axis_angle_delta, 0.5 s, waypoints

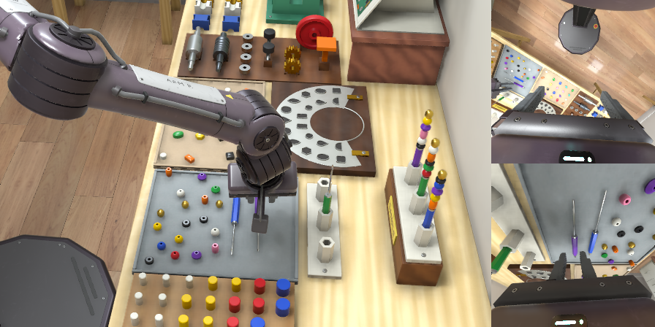R 476 -445 55, 22 41 -89, -91 40 -4, 26. L 304 -52 413, 0 0 -100, 0 100 0, 110. Base. Camera 85 -1170 922, 32 65 -69, 90 -43 2

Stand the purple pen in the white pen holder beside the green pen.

right position: -0.2 0.3 -3.9; rotation: 0.88 0.04 -0.48 5.4
left position: 0.0 0.0 0.0
base: 0.0 0.0 0.0
